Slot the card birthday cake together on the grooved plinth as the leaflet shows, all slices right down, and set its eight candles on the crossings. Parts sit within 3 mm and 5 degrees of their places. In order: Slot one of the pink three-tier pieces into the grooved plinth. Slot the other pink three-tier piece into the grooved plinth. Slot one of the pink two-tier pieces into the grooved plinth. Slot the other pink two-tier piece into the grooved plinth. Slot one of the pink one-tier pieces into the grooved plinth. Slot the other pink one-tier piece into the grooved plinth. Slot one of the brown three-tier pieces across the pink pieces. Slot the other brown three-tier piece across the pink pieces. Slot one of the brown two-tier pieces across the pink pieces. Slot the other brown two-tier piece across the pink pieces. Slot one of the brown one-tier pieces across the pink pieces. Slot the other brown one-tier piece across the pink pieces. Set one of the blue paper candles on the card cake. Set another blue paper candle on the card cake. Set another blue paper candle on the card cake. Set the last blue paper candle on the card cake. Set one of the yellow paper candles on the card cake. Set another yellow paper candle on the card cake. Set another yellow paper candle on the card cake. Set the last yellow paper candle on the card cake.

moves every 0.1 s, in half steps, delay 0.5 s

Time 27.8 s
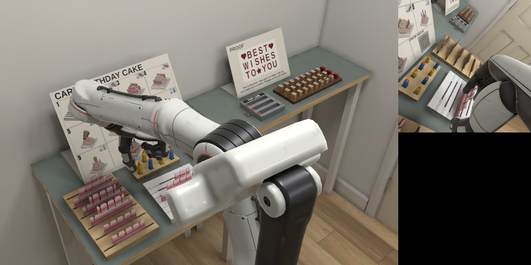C539 R461709472502600497581500558039t521525677i521608678m509562606r486557594l469556584e513626385

R442514493500496504500
R464516496
R484512499
R496504500500500502500
hold
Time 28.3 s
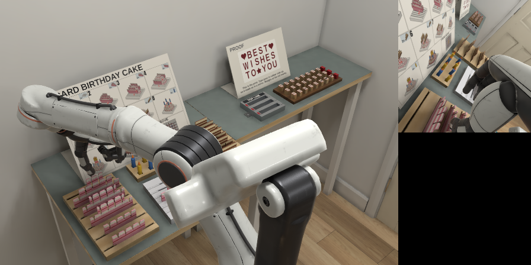C539 R434710470502600499580499560039t521525677i521608678m509562606r486557594l470555585e496635391

hold
hold
R504510498502500502500
R506520498504500504500
R504526498
R504526498
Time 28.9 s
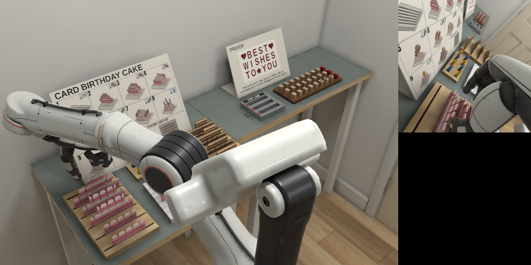C539 R429713469501600498579500561039t521525677i521608678m509562606r486557594l470555585e493637392

R502522498
R502514500
R502506500500498500500
hold
hold
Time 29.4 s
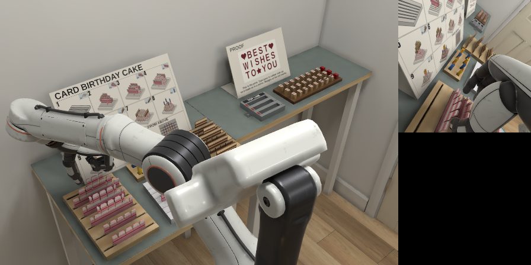C539 R429718469499600500579500561039t521525677i521608678m509562606r486557594l470555585e493637391

Rt500504500i500498500
Rt500506500i500495500
hold
Rt500505500i500495500
Rt500504500i500495500
Rt500504500
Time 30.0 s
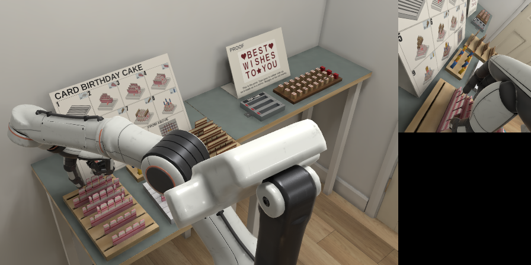C539 R429721469500600500578500562039t521525677i521608678m509562606r486557594l470555585e493637391

Rt500504500i500495500
Rt500501500i500498500
Rt501505499i501494499m500500497r500500498l500501498
Rt501508498i501491498m500499495r500500496l501500496
R504496500i501492498r500500496l501501496
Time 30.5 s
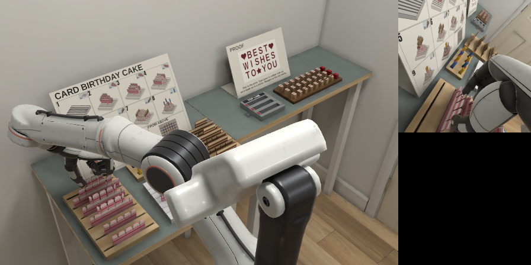C539 R429721469500600500578500562028t521532677i521601678m509562606r486557594l470555585e493637391

R504486500t501509498i501491498m500500495r500500496l501501496
R502472500m500500495r500500496l501501496
R504458500r500501496
R508450500m500500496r500501496l500501497
R522436503500502500500t500509499m500500496r500501496l500501497
R540428506
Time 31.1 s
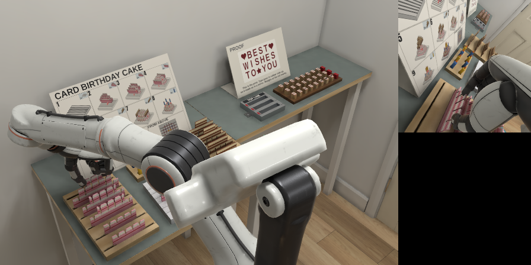C539 R429720469500600500578500562026t521534676i522600678m509561600r486557589l470556580e493637391

R565430511m500501496r499501496l500501497
R585444512498502498500
R597462516498504498500
R601478517498506498500t501509498m500502498r500502498l500501499
R603492517498504496500
